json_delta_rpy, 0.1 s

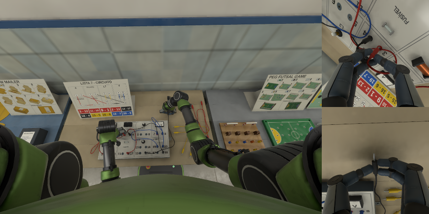R 509 -56 19, 0 0 -100, 9 -100 0, 7, tips 0 -12 128, 12 12 130, -12 11 130. L 330 264 80, 32 -25 -91, -54 74 -39, 0, tips 0 4 142, 12 -14 148, -12 -1 142. Base. Head 0 62. Camera 96 0 904, 47 0 -88, 0 -100 0

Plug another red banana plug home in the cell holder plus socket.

{"right": {"position": {"x": -10.5, "y": -6.0, "z": 15.0}, "rotation": {"roll": -0.7, "pitch": 2.1, "yaw": -3.9}, "grip": 0.00}, "left": {"thumb": {"thumb_x": 0.0, "thumb_y": -2.3, "thumb_z": -1.2}, "index": {"index_x": 0.0, "index_y": 1.9, "index_z": -2.0}, "middle": {"middle_x": 0.0, "middle_y": 2.2, "middle_z": -1.2}}}
